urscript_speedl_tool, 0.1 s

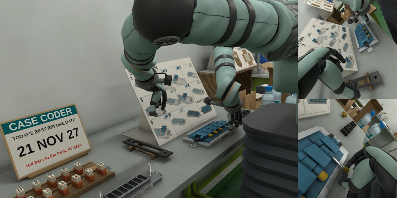R 308 381 942, -2 100 2, 69 0 73, 3, tips 15 26 90, 16 46 91, 6 38 53. L 20 244 759, 0 100 1, -37 1 -93, 33, tips 13 -8 92, 13 -71 92, 5 -37 62. Base. Camera 395, -1 25 97, 100 5 0

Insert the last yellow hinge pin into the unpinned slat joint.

speedl(in_tool([0.021, 0.007, -0.002, 0.00, 0.00, 0.00]), a=5) # right
rq_move(255) # right
set_thumb([0.000, 0.000, 0.000]) # right
set_index([0.000, 0.000, 0.000]) # right
set_middle([0.000, 0.000, 0.000]) # right
speedl(in_tool([0.000, 0.000, 0.000, 0.00, 0.00, 0.00]), a=5) # left
rq_move(149) # left
set_thumb([0.000, 0.000, 0.000]) # left
set_index([0.000, 0.000, 0.000]) # left
set_middle([0.000, 0.000, 0.000]) # left
set_base([0.000, 0.000, 0.00])
